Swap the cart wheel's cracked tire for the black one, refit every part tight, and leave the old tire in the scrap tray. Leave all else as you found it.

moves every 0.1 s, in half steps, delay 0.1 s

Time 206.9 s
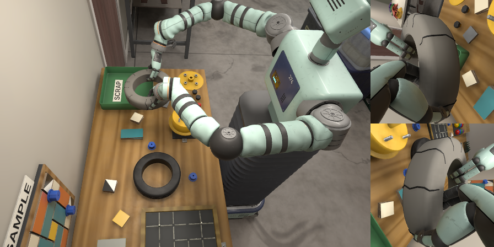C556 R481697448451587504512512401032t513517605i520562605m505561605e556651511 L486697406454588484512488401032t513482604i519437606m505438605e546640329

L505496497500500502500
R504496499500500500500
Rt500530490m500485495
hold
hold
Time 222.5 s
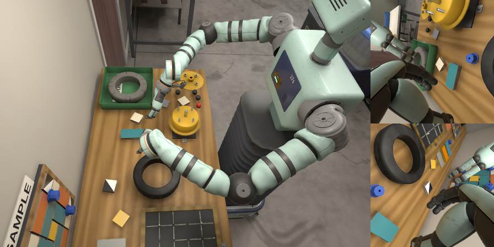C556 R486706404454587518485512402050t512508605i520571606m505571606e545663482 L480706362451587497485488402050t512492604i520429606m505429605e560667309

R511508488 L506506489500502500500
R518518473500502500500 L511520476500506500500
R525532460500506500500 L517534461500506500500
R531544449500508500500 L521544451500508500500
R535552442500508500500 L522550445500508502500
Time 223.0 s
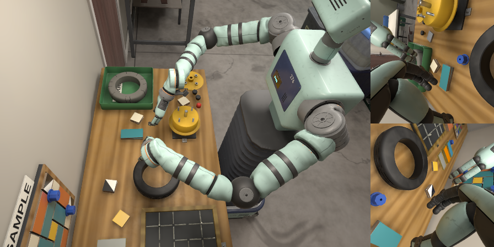C556 R490712397455587519482512402050t512508605i520571606m505571606e545667478 L482712356451587499481488403050t512492604i520429606m505429605e563670306

R535556440500508502500 L522554443500508502500
R535556442500508502500 L524558444498510500500
R537558442500508500500 L524558446500510500500
R537560444498510500500 L522560447500508500500
R531558449498508502500 L520558453498508500500
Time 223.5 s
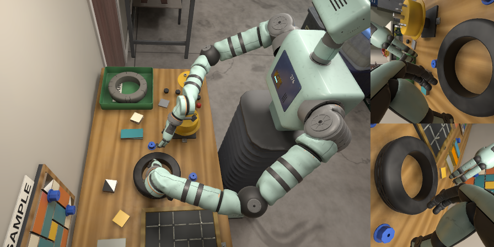C556 R499729381457587523474512404050t512508605i520571606m505571606e548677463 L488729340451587504472489405050t512492604i520429606m505429605e570677302

R527554459500508502500 L518554463498508500500
R520542474500506500500 L511544476
R513528486 L506528489500502500500
R507514495 L505514497
R503502503500502502500 L502502502498502500500
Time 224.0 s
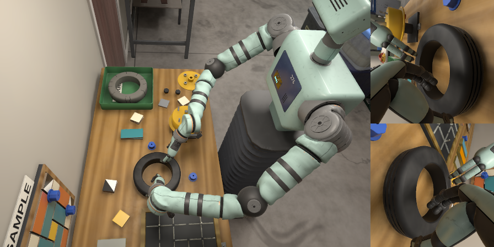C556 R504742372458587525469512406050t512508605i520571606m505571606e554684451 L491742332451587507467489406050t512492604i520429606m505429605e572682304

L502496502
R502496502500500500500
hold
hold
R500502502 L500502502
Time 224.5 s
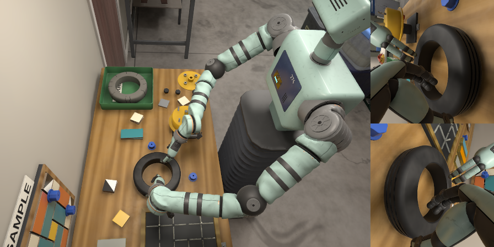C556 R504742372458587526468512406050t512508605i520571606m505571606e554685450 L491742332452587506467488406050t512492604i520429606m505429605e572682305

R493512503 L493514503500498502500
R494526501 L491526504
R500538502500502500500 L495536503
R502538502 L502538502
R504532501t500499500m500499500 L503532503t500499500m500501500
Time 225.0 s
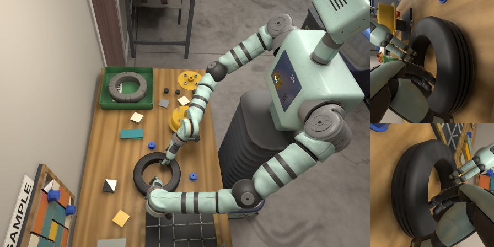C556 R503750372458587526467512406050t512508605i520571606m505571606e556686447 L489750332451587506467488406050t512492604i520429606m505429605e569683310

R503518503498498500500t500505500i500495500m500493500 L504518501t500493500i500506500m500506500
R502504502t500511500i500489500m500488500 L503504503500498500500t500488500i500511500m500512500
R502498502500500500500t500511500i500489500m500487500 Lt500488500i500512500m500512500
R503496503500502500500t500511500i500488500m500489500 L504494501500502500500t500489500i500504500m500509500
Rt501504499i499495499m500496498 L502494498t500496499i499504499m500503499
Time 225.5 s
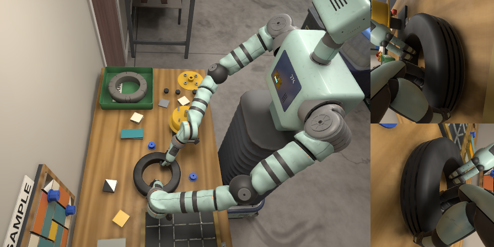C556 R503753372458587525468512406034t512515605i520563606m505562607e557687445 L489754332451587506468488406034t513484605i521437606m506438606e567684314

R501498504500498500500t502516496i499490497m500491496 L502496500498498500500t501485496i499510497m500508496
Rt503527491i498486495m499486493 Lt502475492i498516496m499514494
R503496503t503529490i498484495m499485494 Lt502473491i498517496m499515495
R503488503500502500500 L502486498500502502500t502472490i498518496m499515495
R503476503 L502476500
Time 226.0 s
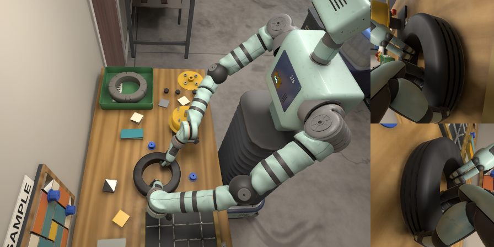C556 R503754372458587525468512406031t513517604i520561605m505561605e557687445 L489754332451587506468488406032t513482604i520437605m505438605e567684314

R503460505502500500500 L504458501500498500500m499516495
R501444506502498500500 L507442504500496500500
R503428515500494500500e474476535 L512428509500494500500e523484450
R507416526500492500500e471472551 L519414518500492500500
R510412539500490500500e473472560 L526410532500490500500
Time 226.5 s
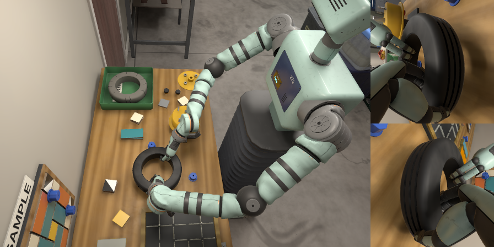C556 R503740373457587524471512405031t513518604i520562605m505561605e554684451 L490740333451587504471488405031t513482604i520437606m505438605e572682305

R516416550500490500500e477472569 L531414546500490500500
R520424561500490500500 L535420555500490500500
R522430568500490500500 L539430564500490500500
R527440575500492500500 L542438570500490500500
R528448580500492500500 L543446575500490500500
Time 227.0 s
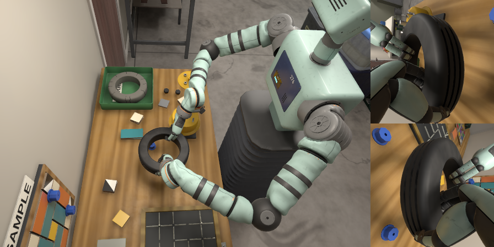C556 R507720388455587519481511403031t513518604i520562605m505561605e549677471 L499720347451587499480488403031t513482604i520437606m505438605e578676293

R529454582502490500500 L547452578500490500500
R531460584502490498500 L548458582500488500500
R532466587500490498500t502527491i499484496 L549466584500490500500
R532472589500490500500 L549470584500490500500
R534478589500492500500 L551474587500490500500e476514534
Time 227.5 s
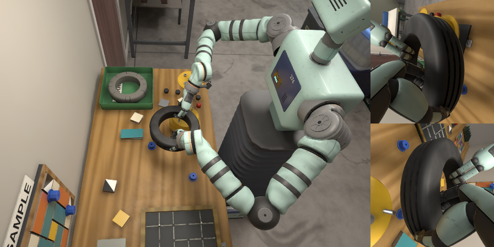C556 R515710410453587514491511401031t513518604i520562605m505562605e553670496 L511710369451587494490488401032t513482604i520437606m505438605e576673293

R534484591500492498500 L551482587500490500500
R534494589502490498500 L551492587500490500500
R532504587502490500500 L549502584500490500500
R528516571500492500500 L541512568500490500500
R519528547500494500500 L529524545500492500500
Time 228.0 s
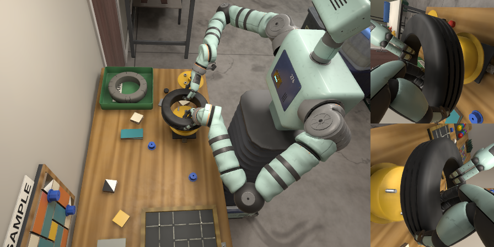C556 R524709434452587510500511401031t513518604i520562605m505561605e567660518 L524709392452587489500488401031t513482604i520437606m505438605e569679305

R509536522 L518536522
R505542507 L507542504
R502538498502500498500 L505538497t501472491m500515495
R503528497 L503530497
R504516499 L505516497
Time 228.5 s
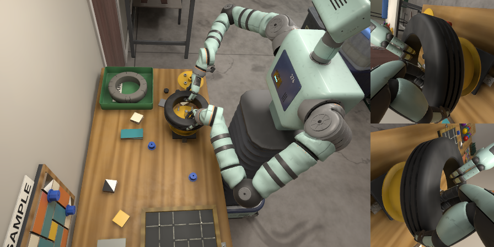C556 R525720438452587509502511401031t513518604i520562605m505561605e574663522 L526720396452587488502488401031t513482604i520437606m505438605e571686311

L504504499
L504498499
hold
hold
R500498500t504540481i497477492m499478490 L500498498t504459480i498524492m499522491
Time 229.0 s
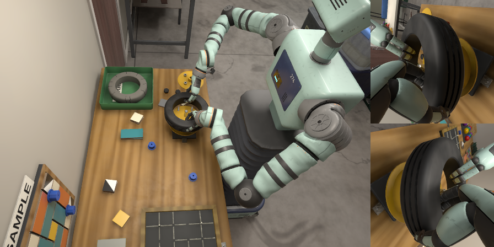C556 R526722439452587509502511401031t513518604i520562605m505561605e574665522 L527721397452587488502488401031t513482604i520437606m506438605e572687311

R500500502t505545476i497474490m499475488 L500500498t505455475i498527490m499525489
R500502502t506547474i497471489m499472487 L500502500t506452472i497530489m498527487
R500502502t506545476i498472490m501473488 L502502500t504454474i496529489m496526488
R500502502t503524493i499486497m501486496 L504502499500500500500t499475492i497514497m496514496
R502498500502498500500t498500500i498501500m496500500 Lt499500500i499500500m498500500
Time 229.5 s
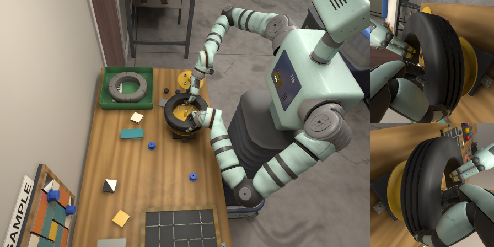C556 R525723439452587509502511401030t514518604i523561605m509561605e574665522 L526723397452587488503488401030t515481605i522438606m510439605e573688312

R504496499502498500500t497499500i497501500m495501500 Lt499501500i499499500m498499500
R502496498502504500500t498499500i498502500m498502500 L503496497498502502500t499501500i499498500m500499500
Rt499499499m499502499 Lt499501500i499499500m500499500
R502496498500500500500t500498499i499503499m499502499 Lt499503499i500498499m500498499
R502490498498498498500t501493500i500506500m500506500 L500488498501500496500t499508499i499494499m499493499e497498503
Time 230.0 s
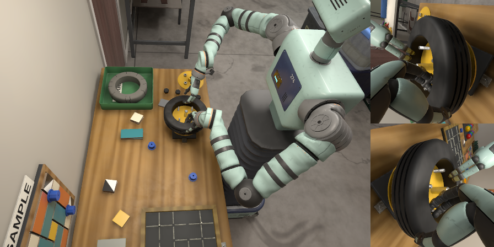C556 R525723439452587510501512401036t511515604i519564605m503564605e574666522 L526723397452587488502488401037t514484605i521434606m508436606e573688312

R500480498500500490500t501494500i501505500m501504500 L500478498500498490500t499506500i499493500m498494500
R498464500502502482500i501502500m502502500 L498466498500498482500i499497500m498497500
R498452500502504474500t501499500 L497454497502496474500i500502500m498501500
R496456507500504469500 L498456491502496470500i500503500m499501500
R498472520501504467500 L500472482501496467500
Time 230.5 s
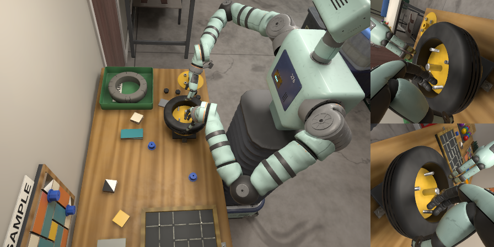C556 R525715439467594511502512401046t512510604i520568605m505569605e570658521 L526715396467593488503488401048t513491605i520430605m506431605e568683312

R498488526500504469500 L499488475500496469500
R500500527500502473500 L500500473502496474500
R502510519500502482500 L502510480502498482500
R503518507 L502520490500500492500
R502522500 L503524497
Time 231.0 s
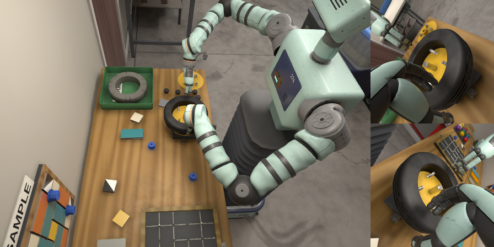C556 R525716446490599511502512401046t513510604i520568605m505569605e568652521 L526715391490599488502488401047t513491605i520431605m506431605e564676310

R502524498 L502524498
R502524498 L502524498
R502524498 L502524498
R502528500 L502528498
R500530500 L500530498
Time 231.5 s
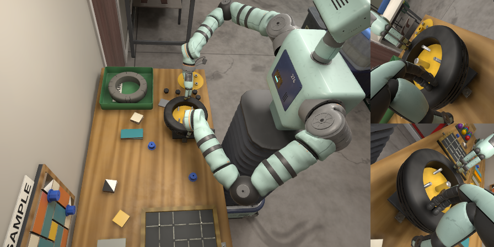C556 R525722445490599511502511401046t513510604i520567605m505569605e568657520 L526722391490599488502488401047t513491605i520432605m506431605e566680311

R498530500i501502501 L498530500
R500528500 L498530500
R500526500 L500528498
R500524500 L502526498
R502512500i500503500 L502514498e507514506
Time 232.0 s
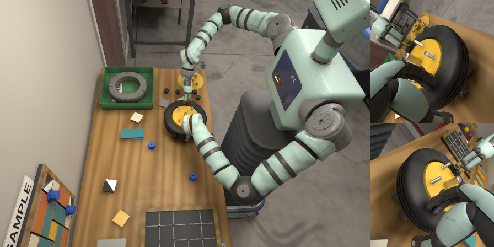C556 R525729445490599510502511401045t513510604i520567605m505569605e568661519 L526729391490599488502489401046t513491605i520433605m506431605e568683312

R502504502 L501502496i500497501
R499492504 L498490498i501497501
R500474502i501504501 L498474498
R502466500 L502466498
R504472499i500499500 L506470499i500501500
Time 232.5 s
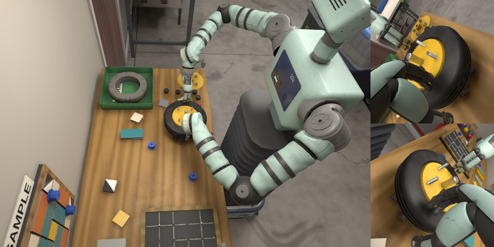C556 R524726446490599511502511401047t513510604i520571606m505569605e568660519 L525726391490599488502488401047t513491605i520430606m506431605e568683312

R507482497 L506482499
R504490499 L502492498
L500496498
Ri500499500
R500498498
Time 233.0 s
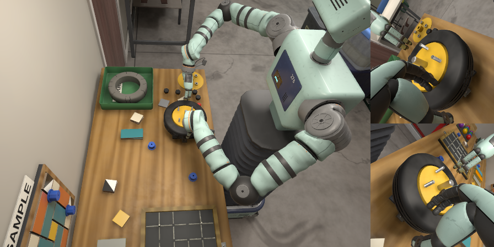C556 R525723446490599512502512401047t513510604i520569606m505569605e568658520 L526723391490599488502488401047t513491605i520431606m506431605e567681312

hold
hold
R503496495 L505498497
hold
L503498497
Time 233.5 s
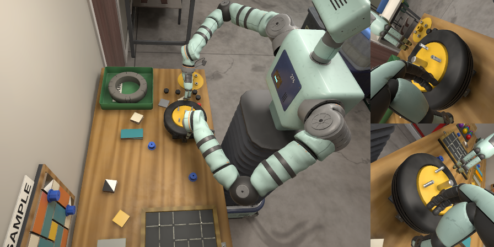C556 R525723445490599511502512401046t513510604i520569606m505569605e568658520 L526723391490599488502488401047t513491605i520431606m506431605e567681311

hold
hold
R505490507t500502500 L502488498
R506484518498500498500t500501500i500499500m500499500 L503476497500498500500
R510490541497500497500 L503466488500494498500
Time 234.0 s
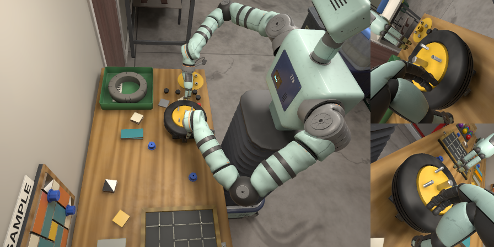C556 R525722446490599511502512401046t513510604i520569606m505569605e568657520 L526722390490599487502488401047t513491605i520431606m506431605e567681311

R513500564497500497500 L503460476502486498500
R517510581497500497500 L504454452502478498500
R517520592497500495500 L505450429504474499500
R517528592495500495500 L506452413505470497500
R518532590495500495500 L508456406505470497500e548470430
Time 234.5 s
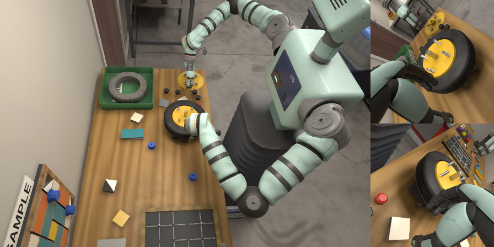C556 R528726467494600507503507400045t513511604i520568606m505568605e579653528 L527710378493599489521490403047t513491605i520431606m506431605e570674300

R518536590497500495500 L507462403505470497500e555470434
R516540589497498497500 L507466403505468497500e558466439
R516544587497498497500 L507468403504468499500
R515546583497500495500 L507470403502470498500
R513546572497500495500 L507472401502470498500
